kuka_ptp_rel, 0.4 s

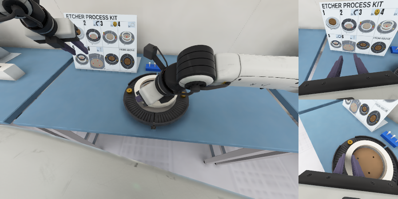R joints 94 18 -88 119 -110 63 50, 383 116 95, 27 53 -81, 85 -53 -6, 25. L joints 112 81 -93 119 -113 86 60, 498 449 184, 58 27 -77, 42 -91 0, 44. Torso joints 311. Camera 142 20 412, 59 16 -79, 26 -97 0

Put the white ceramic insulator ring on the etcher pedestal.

R: PTP_REL {A1 -0.82, A2 0.18, A3 -0.53, A4 -0.04, A5 -0.54, A6 -0.26, A7 0.37}
R: GRIP(0.2)
